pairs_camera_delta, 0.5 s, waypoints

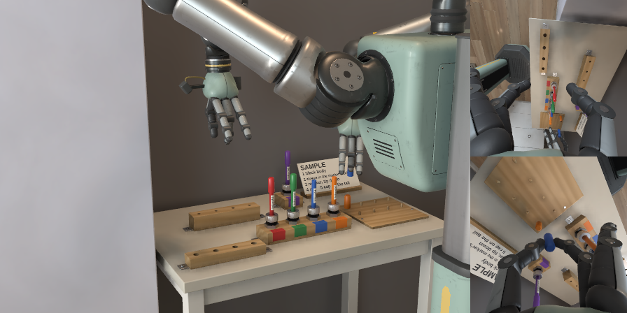R 323 23 1779, 1 98 20, -20 19 -96, 10, tips 0 -13 144, 23 89 140, 0 14 146, -23 90 139. L -34 -52 1490, 3 97 22, -41 -19 89, 59, tips 0 39 144, 23 -103 129, 0 -38 147, -23 -102 129. Base. Camera 647, -2 -96 -27

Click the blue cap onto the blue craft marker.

R: position x=-71 y=-28 z=-81 rotation rx=-0.2 ry=-0.5 rz=-0.1 grip=-9 thumb thumb_x=+0 thumb_y=+29 thumb_z=-17 index index_x=+0 index_y=+1 index_z=-1 middle middle_x=+0 middle_y=-43 middle_z=-31 ring ring_x=+0 ring_y=-8 ring_z=+5 | L: position x=+0 y=+0 z=+0 grip=+1 thumb thumb_x=+0 thumb_y=+0 thumb_z=+0 index index_x=+0 index_y=+0 index_z=+0 middle middle_x=+0 middle_y=-1 middle_z=+0 ring ring_x=+0 ring_y=+0 ring_z=+1 | base forward=+0 left=+0 turn_left=+0.0
